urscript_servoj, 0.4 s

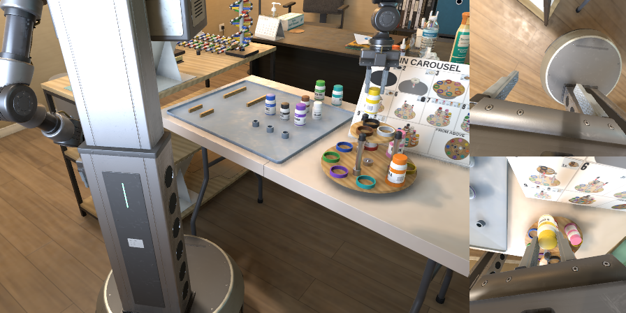R joints 79 89 -106 89 -73 1 -86, 261 -666 921, -17 2 -98, -7 -100 0, 34. L joints -39 4 -6 91 0 -47 1, 95 248 584, 8 -3 -100, -13 -99 2, 110. Torso joints 836. Base. Camera -934 -457 1373, 84 17 -51, 18 -98 -3
servoj([1.3821, 1.5547, -1.8473, 1.5574, -1.2804, 0.0207, -1.4958]) # right
rq_move(177) # right
servoj([-0.6774, 0.0766, -0.1101, 1.5803, -0.0078, -0.8145, 0.0135]) # left
rq_move(0) # left
set_torso([0.836])
set_base([0.000, 0.000, 0.0000])

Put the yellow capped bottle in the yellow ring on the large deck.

servoj([1.4126, 1.6901, -1.8996, 1.4130, -1.2673, 0.1135, -1.4348]) # right
rq_move(192) # right
servoj([-0.6772, 0.0767, -0.1099, 1.5788, -0.0080, -0.8128, 0.0135]) # left
set_base([0.000, 0.000, -0.0002])
